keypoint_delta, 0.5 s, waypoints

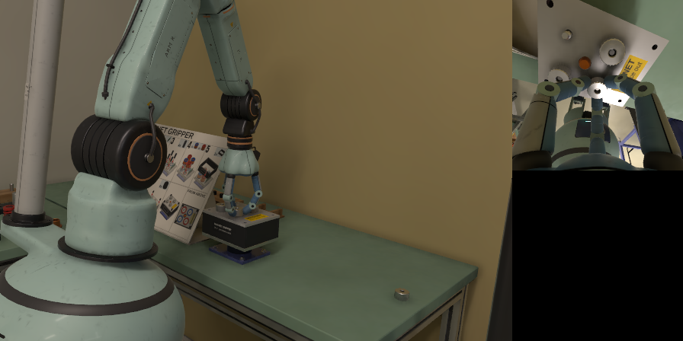R -29 348 1144, 0 100 1, 57 1 -82, 23, tips 0 -19 146, 17 9 146, -18 9 146. Base. Camera 472, 1 22 98, 100 -5 0

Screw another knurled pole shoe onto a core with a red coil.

R500499500532501490466500507t500512494i482495491m516491492 B500500500
